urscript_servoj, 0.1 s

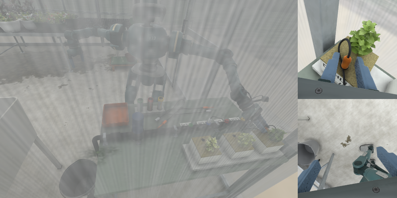R joints 97 129 -92 126 -91 96 -93, 170 -519 130, 0 0 -100, -100 0 0, 110. L joints 45 87 -64 79 25 -43 -95, 465 747 113, 51 71 -50, 81 -58 0, 31. Torso joints 355. Base. Camera 1053 250 644, -76 -15 -63, -24 97 6
servoj([1.7005, 2.2478, -1.5984, 2.1939, -1.5934, 1.6785, -1.6236]) # right
rq_move(0) # right
servoj([0.7886, 1.5127, -1.1099, 1.3754, 0.4433, -0.7493, -1.6549]) # left
rq_move(182) # left
set_torso([0.355])
set_base([0.000, 0.000, 0.0000])

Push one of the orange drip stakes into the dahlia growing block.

servoj([0.7892, 1.5106, -1.1096, 1.3726, 0.4493, -0.7501, -1.6617]) # left
set_base([0.000, 0.000, 0.0002])
